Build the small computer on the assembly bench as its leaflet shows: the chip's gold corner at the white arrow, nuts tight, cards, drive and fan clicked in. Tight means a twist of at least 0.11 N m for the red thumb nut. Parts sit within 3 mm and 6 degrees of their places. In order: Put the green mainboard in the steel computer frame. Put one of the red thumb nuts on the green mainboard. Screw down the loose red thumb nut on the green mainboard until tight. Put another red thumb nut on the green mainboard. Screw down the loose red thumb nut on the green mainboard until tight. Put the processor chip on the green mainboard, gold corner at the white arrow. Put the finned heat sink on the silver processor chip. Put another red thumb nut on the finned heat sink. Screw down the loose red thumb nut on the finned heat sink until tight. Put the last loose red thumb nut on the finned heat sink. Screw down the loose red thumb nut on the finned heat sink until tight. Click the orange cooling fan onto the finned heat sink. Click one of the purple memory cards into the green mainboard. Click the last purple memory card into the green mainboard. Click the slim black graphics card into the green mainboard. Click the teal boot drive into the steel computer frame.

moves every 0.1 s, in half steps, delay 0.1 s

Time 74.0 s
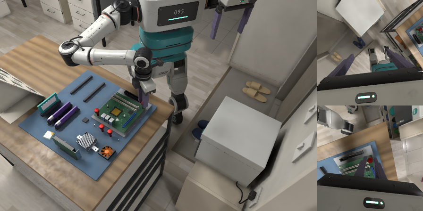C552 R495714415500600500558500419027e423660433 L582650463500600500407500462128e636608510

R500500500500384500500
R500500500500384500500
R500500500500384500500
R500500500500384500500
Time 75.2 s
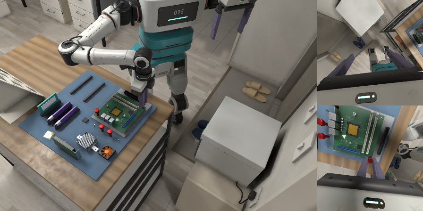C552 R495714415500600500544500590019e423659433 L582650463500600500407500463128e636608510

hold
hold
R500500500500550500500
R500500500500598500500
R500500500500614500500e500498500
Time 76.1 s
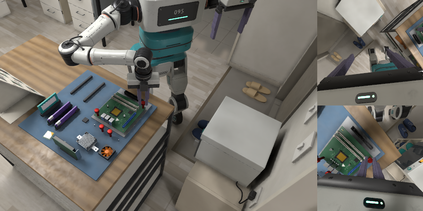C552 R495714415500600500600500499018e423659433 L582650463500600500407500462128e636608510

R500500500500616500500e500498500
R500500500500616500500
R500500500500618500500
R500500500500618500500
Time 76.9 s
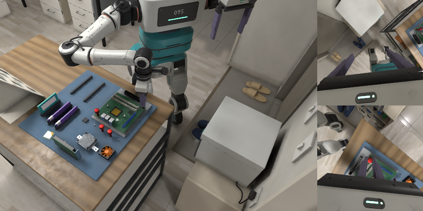C552 R495714415500600500478500402018e423660433 L582651463500600500407500462128e636608510

R500500500500616500500
R500500500500616500500
R500498500500616500500
R500498500499616498500
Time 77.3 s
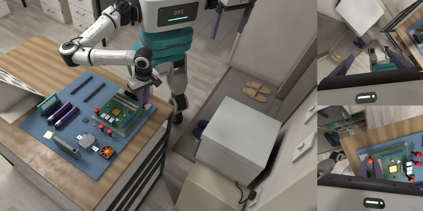C552 R495714415500600500411500455018e423660433 L582650463500600500407500463128e636608510

R500498500499616498500
R500498500502616499500
R500498500502616499500e498496501
R500498500500616500500
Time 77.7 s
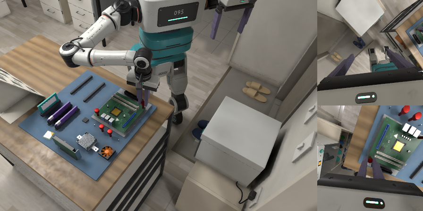C552 R495714415500600500409500540018e423661433 L582650463500600500407500463128e636608510

R500498500500618500500
R500498500500618500500
R500498500500608500514
R500500500500566500509
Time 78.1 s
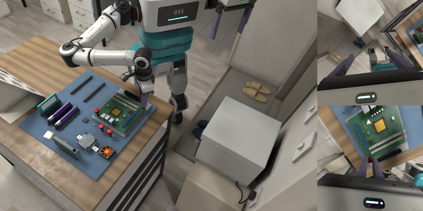C552 R495714415500600500473500596018e423661434 L582650463500600500407500462128e636608510

R500500500500524500500
hold
hold
hold
hold
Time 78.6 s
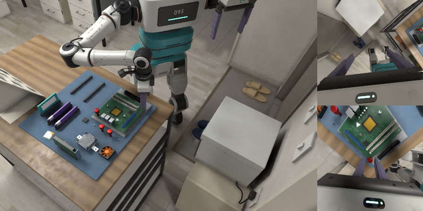C552 R495714415500600500493500600032e423662434 L582650463500600500407500462128e636608510

R500500500500498500505
hold
hold
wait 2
R500500500500454500500
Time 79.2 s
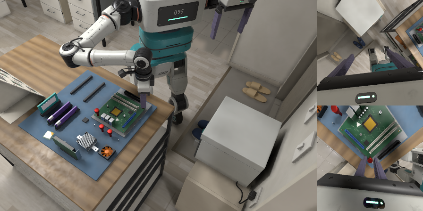C552 R495714415500600500492500600027e423662434 L582650463500600500407500462128e636608510

R500500500500408500500
R500500500500394500500
R500500500500392500500e497490499
R500500500500390500500
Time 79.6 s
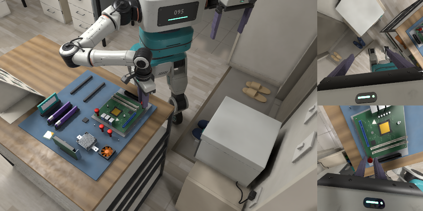C552 R495714415501600500442500581027e423662434 L582650463500600500407500462128e636608510

R500500500498392501500
R501500502498392501500
R500500500500390500500
R500500500500390500500
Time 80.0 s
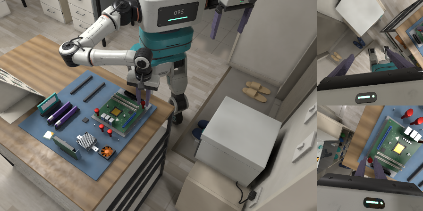C552 R495714415500600500401500512027e423661433 L582650463500600500407500463128e636608510

R500500500499392498500
R500500500499392498500
R500500500500392500500
R500500500500392500500
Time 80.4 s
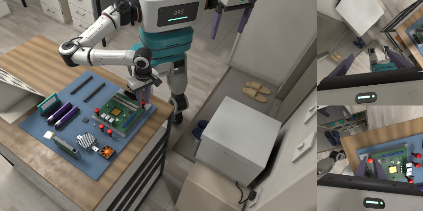C552 R495714415501600500424500435027e423661434 L582650463500600500407500463128e636608510

R500500500500392500500e502494499
R500500500500392500500
R500498500500390500500
R500500500500390500500
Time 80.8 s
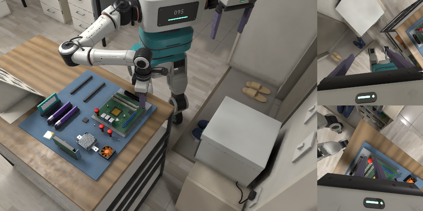C552 R495714415500600500497500400027e423660433 L582650463500600500407500463128e636608510

R500500500498392501500
R500500500498392501500
R500500500500398500500e500494500
R500500500500436500500
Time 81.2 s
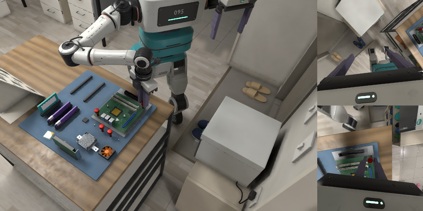C552 R495714415500600500572500430027e423660433 L582650463500600500407500462128e636608510

hold
hold
R500500500500500500473
hold
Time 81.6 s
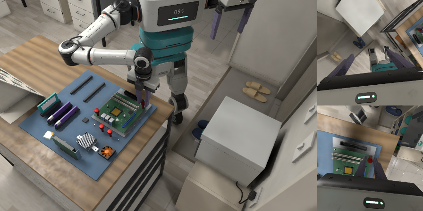C552 R495714415500600500588500453027e423659433 L582650463500600500407500462128e636608510

hold
hold
hold
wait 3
R500500500502548499500
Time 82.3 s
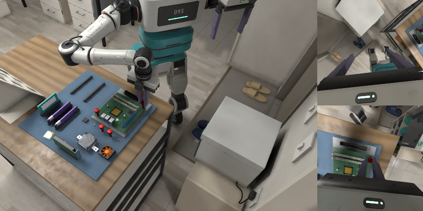C552 R495714415500600500588500453018e423659433 L582650463500600500407500462128e636608510

R500500500502596499500
R500500500500612500500
R500500500500612500500
R500500500500612500500e499494498
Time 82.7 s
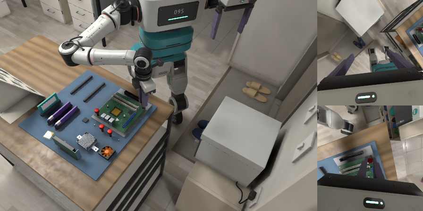C552 R495714415500600500539500408018e423660433 L582650463500600500407500462128e636608510

R500500500500612500500
R500500500502612499500
R500500500502612499500
R500500500502612499500
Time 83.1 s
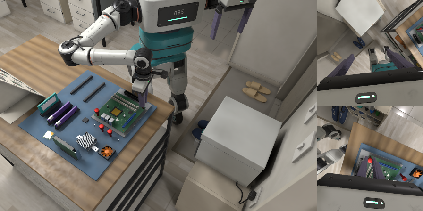C552 R495714415500600500457500410018e423660433 L582650463500600500407500463128e636608510

R500500500500612500500
R500500500500612500500
R500500500502612499500
R500500500502614499500
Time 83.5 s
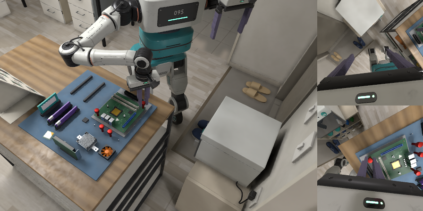C552 R495714415500600500407500463018e423660433 L582650463500600500407500463128e636608510

R501500502502614499500
R501500502500612500500
R501500502500612500500e500498500
R501500502502614499500
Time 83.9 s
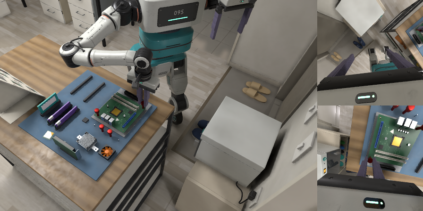C552 R495714415500600500411500546018e423661433 L582650463500600500407500463128e636608510

R501500502502606499500
R500500500500566500500
R497500499500524500500
hold
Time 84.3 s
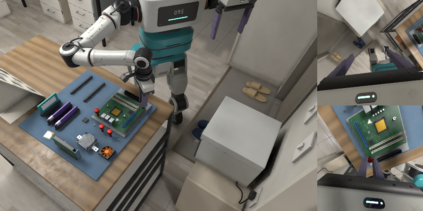C552 R495714415500600500462500593018e423661433 L582650463500600500407500462128e636608510

hold
hold
R500500500500518500500
R500500500501534502500
R500500500500526500500
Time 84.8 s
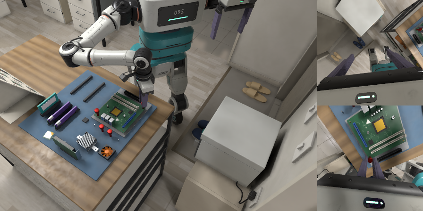C552 R495714415501600500468500595018e423662434 L582650463500600500407500462128e636608510

hold
R498500501500502500500
hold
hold
R500500500500500500514
R500500500500500500510
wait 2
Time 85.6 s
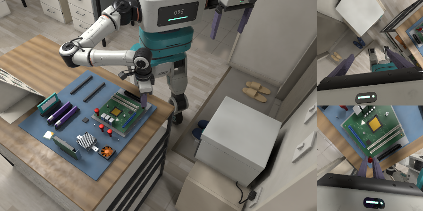C552 R495714415501600500479500598018e423662434 L582650463500600500407500463128e636608510

hold
hold
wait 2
R500476500
R495456498500496500510
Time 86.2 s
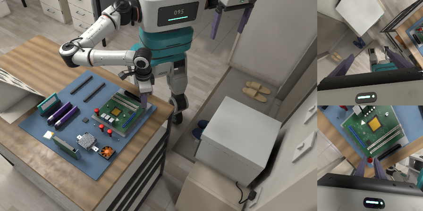C552 R495714415501600500479500598028e423662434 L582650463500600500407500463128e636608510

R466462489500476500500
R437480477500454500500
R420492471501442502500
R415500467498438501500
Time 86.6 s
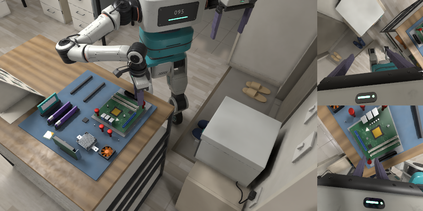C552 R488707412501600500461500592038e418658437 L582650463500600500407500462128e636608510

R414502467498436501500
R412502468500436500500
R414502467500434500500
R414504467498434501500
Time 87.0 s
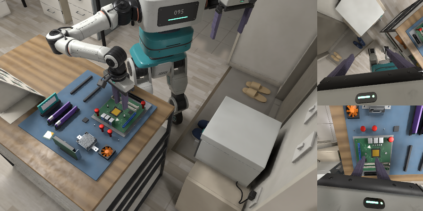C552 R469707405501600500423500564038e408655447 L582650463500600500407500462128e636608510

R414504467498436501500
R414502467498436501500
R414502467498434501500
R414502467499434503500
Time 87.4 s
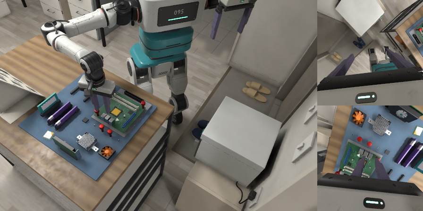C552 R450708398501600500402501520038e402652455 L582650463500600500407500462128e636608510

R415502469498436501500
R415504469498436501500
R414502467498434501500
R415502467498434501500
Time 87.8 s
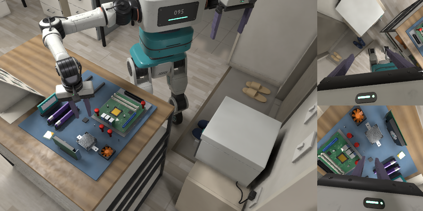C552 R431708391501600500404501471038e399651459 L582650463500600500407500462128e636608510

R414502467499436503500
R414504467499436503500
R415502467498434501500
R418504467498436501500
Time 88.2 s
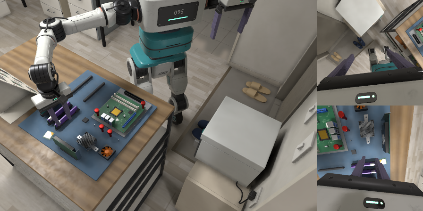C552 R412709384501600501429501430038e400652457 L582650463500600500407500462128e636608510

R430514472499448503500
R447526479499460503500e512502480
R471532489499476503500
R491530496
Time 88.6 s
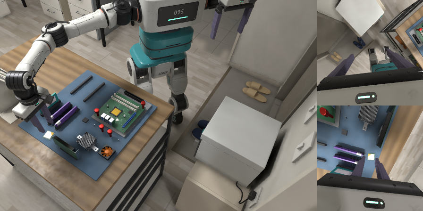C552 R398711379501600501459501409038e403653452 L582650463500600500407500462128e636608510

R501520497498500501500
hold
R500500500
hold
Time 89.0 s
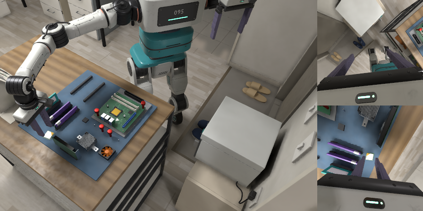C552 R395717377500600500465500406038e404653452 L582650463500600500407500462128e636608510

hold
hold
R499512503
R499526503
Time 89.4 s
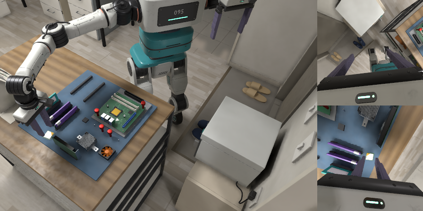C552 R395717378500600500465500406038e403653452 L582650463500600500407500462128e636608510

R499532503
R500532500
R500530500
R502526499
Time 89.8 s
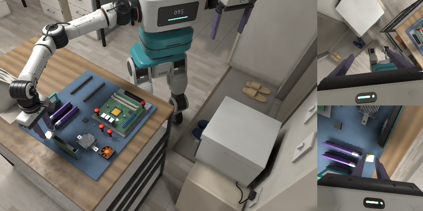C552 R395723378500600500465500406038e403654453 L582650463500600500407500463128e636608510

R500514500
R500504500
R500500500
R500500500500500500462
hold
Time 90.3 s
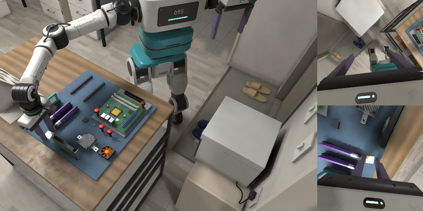C552 R395726378500600500465500406038e403655453 L582650463500600500407500463128e636608510

hold
hold
hold
hold
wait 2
